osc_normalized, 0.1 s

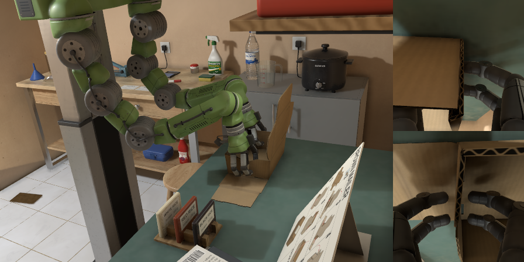R 554 -31 23, 24 0 -97, 2 100 0, 25, tips 18 -20 131, 18 20 131, -18 21 131, -18 -20 130. L 530 184 15, 38 -3 -92, 1 100 -3, 5, tips 19 10 128, 18 -11 129, -18 -11 130, -18 10 128. Base. Camera 911 -1050 672, -43 81 -41, 90 43 -9

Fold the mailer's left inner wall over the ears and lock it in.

[0.000, 0.000, 0.000, 0.000, 0.000, 0.000, 0.61, 0.000, 0.000, 0.000, 0.000, 0.000, 0.000, 0.000, 0.000, 0.000, 0.000, 0.000, 0.000, 0.000, 0.000, 0.000, 0.000, 0.000, 0.000, 1.00, 0.000, 0.000, 0.000, 0.000, 0.000, 0.000, 0.000, 0.000, 0.000, 0.000, 0.000, 0.000, 0.000, 0.000, 0.000]
